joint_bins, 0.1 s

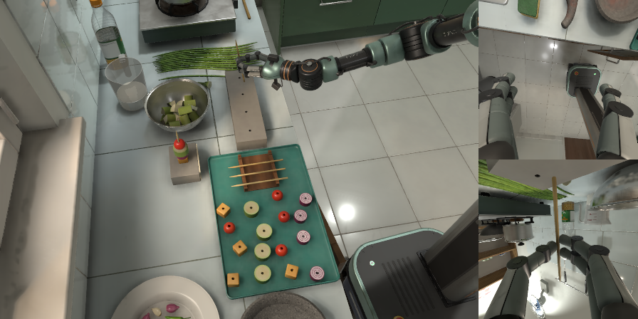R joints -8 43 86 -45 -39 6, 543 -648 150, 73 -67 -16, 67 74 0, 2, tips 0 -10 146, 12 9 146, -12 9 146. L joints -21 136 122 -59 49 -61, 411 361 278, 0 0 -100, 0 -100 0, 126, tips 0 75 145, 12 -74 147, -12 -74 147. Torso joints 775. Base. Camera 768 300 1014, -12 -55 -82, -97 25 -3

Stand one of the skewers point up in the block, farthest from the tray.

133 123 116 104 128 146 0 128 128 128 128 128 128 128 128 128 128 128 128 128 128 128 255 128 128 128 128 128 128 128 128 128 128 128 128 128
